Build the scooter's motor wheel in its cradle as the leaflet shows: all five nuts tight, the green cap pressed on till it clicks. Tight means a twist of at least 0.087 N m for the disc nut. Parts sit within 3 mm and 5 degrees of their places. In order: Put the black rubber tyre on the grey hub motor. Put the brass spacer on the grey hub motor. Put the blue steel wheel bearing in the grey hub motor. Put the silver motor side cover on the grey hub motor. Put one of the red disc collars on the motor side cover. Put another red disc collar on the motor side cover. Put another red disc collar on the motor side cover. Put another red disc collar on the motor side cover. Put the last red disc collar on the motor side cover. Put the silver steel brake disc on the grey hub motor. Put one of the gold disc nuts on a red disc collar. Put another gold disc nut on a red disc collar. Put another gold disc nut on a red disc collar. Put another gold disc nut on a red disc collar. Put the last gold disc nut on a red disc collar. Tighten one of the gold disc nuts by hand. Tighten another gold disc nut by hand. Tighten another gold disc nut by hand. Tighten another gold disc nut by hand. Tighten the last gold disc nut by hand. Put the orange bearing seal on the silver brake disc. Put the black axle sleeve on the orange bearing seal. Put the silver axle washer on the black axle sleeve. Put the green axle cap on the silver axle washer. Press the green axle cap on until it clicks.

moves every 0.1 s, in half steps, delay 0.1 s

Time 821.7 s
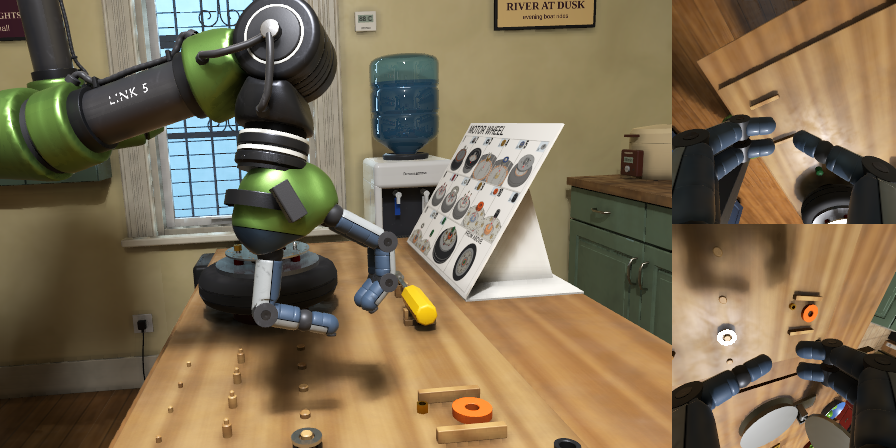C510 R503542365548588494586454523022t500480630i512519631m488519631e407497383 L465528538500600500591500459016t500517629i512484631m488485631e382499499

R521514511524544496500
R519514512523544500500
R519516512523544502500
R519516510524544504500
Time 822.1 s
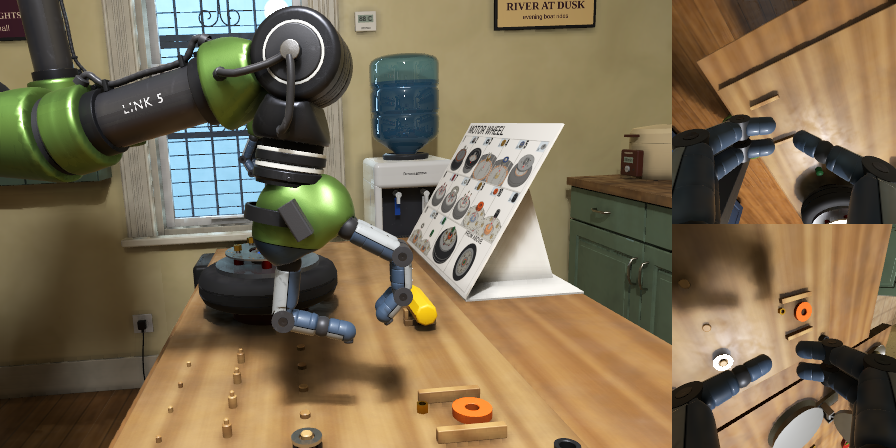C510 R506545367548588493587452494022t500480630i512519631m488519631e411496382 L465528539500600500591500459016t500517629i512484631m488485631e382499499

R519516510522544507500
R521514509523544509500
R519514510522544513500
R519514510522544515500
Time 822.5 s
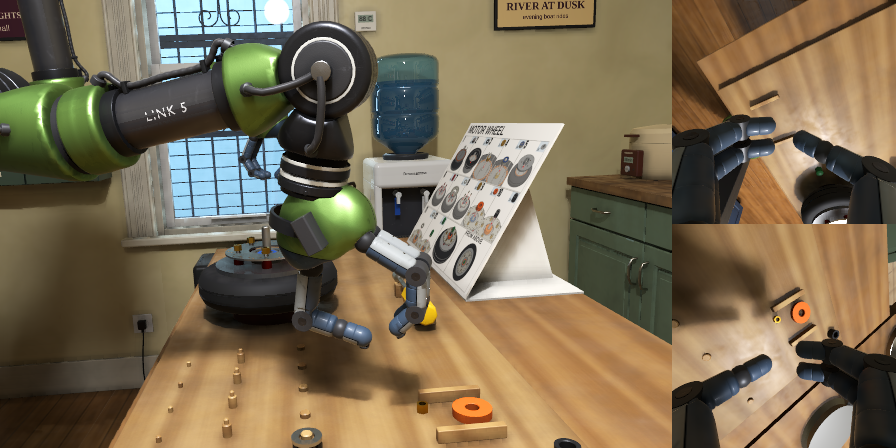C510 R510548368543590493584458467022t500480630i512519631m488519631e417494381 L465528539500600500591500459016t500517629i512484631m488485631e382499499

R517514508519542518500
R518514508520540522500
R516514506517538525500
R516514506516538529500
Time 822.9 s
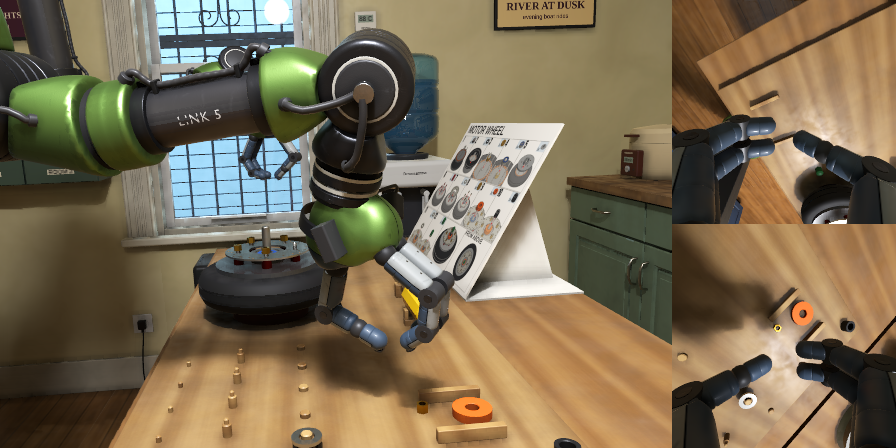C510 R513550370531595494577471443022t500480630i512519631m488519631e425491379 L465528539500600500591500459016t500517629i512484631m488485631e382499499

R514514505514536531500
R514512505513532536500
R509512504513532534500
R507514504510534531500
